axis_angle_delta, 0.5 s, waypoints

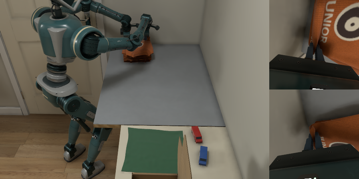R 674 -42 897, 30 31 -90, -62 -65 -43, 9. L 569 46 890, 29 30 -91, -63 -65 -42, 8. Base. Camera -649 -1276 1799, 55 57 -61, 71 -71 -2

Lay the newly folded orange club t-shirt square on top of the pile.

right position: 0.6 0.6 0.6; rotation: 0.72 -0.70 -0.01 1.7; gripper: 3.1
left position: 0.6 0.6 0.5; rotation: 0.72 -0.70 0.00 2.2; gripper: 4.8
base: 0.0 0.0 0.0
